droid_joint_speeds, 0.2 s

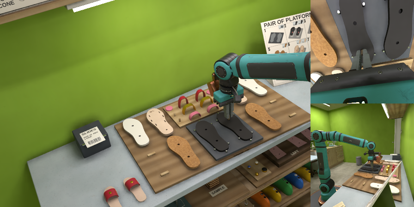R joints 2 -2 110 0 72 18, 627 -24 883, 0 0 -100, 35 94 0, 6. Camera 15 870 1746, 62 -53 -58, -71 -69 -13

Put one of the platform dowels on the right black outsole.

[0.00, 0.01, 0.03, 0.00, -0.04, 0.00, 1.00]
